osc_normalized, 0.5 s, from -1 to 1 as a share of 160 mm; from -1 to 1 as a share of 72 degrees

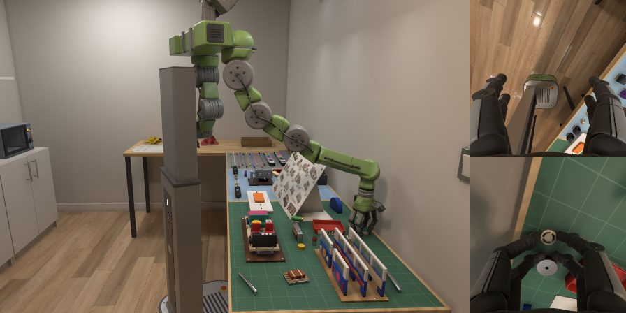R 513 -464 817, 0 0 -100, -100 -1 0, 22, tips 18 -17 147, 18 20 147, -18 14 145, -18 -12 145. L 68 548 1006, 0 0 -100, 100 1 0, 126, tips 18 74 147, 18 -74 147, -18 -74 147, -18 74 147. Base. Camera -437 -1310 1407, 40 89 -24, 91 -41 0

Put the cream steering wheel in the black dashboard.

[-0.065, -0.017, 0.504, -0.001, 0.000, -0.164, 0.89, 0.000, -0.014, 0.001, 0.000, 0.014, 0.002, 0.000, 0.016, 0.004, 0.000, -0.019, 0.003, 0.000, 0.000, 0.000, 0.000, 0.000, 0.000, -1.00, 0.000, 0.000, 0.000, 0.000, 0.000, 0.000, 0.000, 0.000, 0.000, 0.000, 0.000, 0.000, 0.000, 0.000, 0.000]
